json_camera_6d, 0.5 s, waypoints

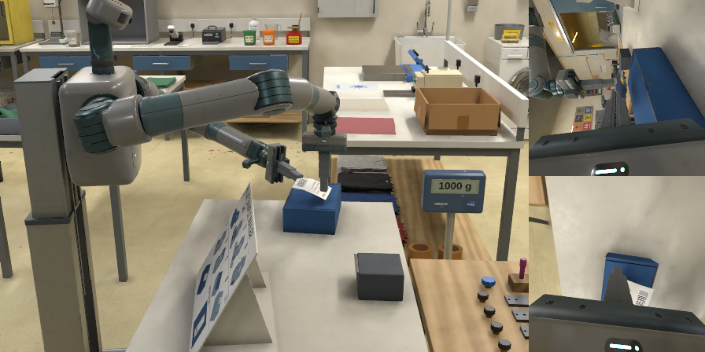R 181 33 1947, 2 95 32, -98 -4 18, 0. L 109 4 2071, 50 34 -80, -8 94 34, 0. Base. Camera 1617, -2 -95 -33
{"right": {"position": [0.181, 0.033, 1.947], "rotation": [-0.187, 0.321, -0.928, -0.982, -0.043, 0.183], "gripper": 0.000}, "left": {"position": [0.109, 0.004, 2.071], "rotation": [-0.861, 0.105, -0.498, -0.083, 0.936, 0.341], "gripper": 0.000}, "base": [0.000, 0.000, 0.000]}

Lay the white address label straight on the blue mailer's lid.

{"right": {"position": [0.180, 0.033, 1.947], "rotation": [-0.187, 0.322, -0.928, -0.982, -0.043, 0.183], "gripper": 0.000}, "left": {"position": [0.105, 0.002, 2.080], "rotation": [-0.768, 0.149, -0.623, -0.098, 0.934, 0.344], "gripper": 0.000}, "base": [0.000, 0.000, 0.000]}
